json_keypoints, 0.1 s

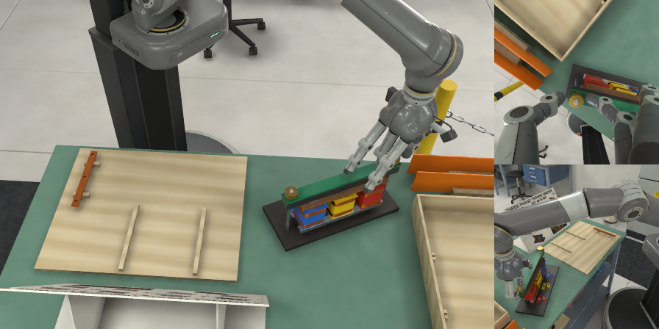R 788 55 965, 0 0 -100, -19 -98 0, 38, tips 0 -33 175, 30 111 167, 0 28 177, -30 111 167. Base. Camera 1079 -724 1795, -46 48 -75, 72 70 1
{"arm": {"points": [787.8, 54.5, 1085.1, 793.1, 83.0, 965.1, 782.1, 26.2, 965.1], "thumb": [0.0, -33.3, 175.3], "index": [30.3, 111.5, 167.4], "middle": [0.0, 27.8, 177.4], "ring": [-30.3, 110.7, 167.5]}, "base": [0.0, 0.0, 0.000]}

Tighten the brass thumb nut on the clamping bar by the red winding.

{"arm": {"points": [785.0, 55.4, 1084.9, 782.9, 85.6, 964.9, 786.6, 25.2, 964.9], "thumb": [0.0, -32.3, 176.3], "index": [30.3, 123.5, 158.4], "middle": [0.0, 29.8, 178.4], "ring": [-30.3, 122.7, 158.5]}}
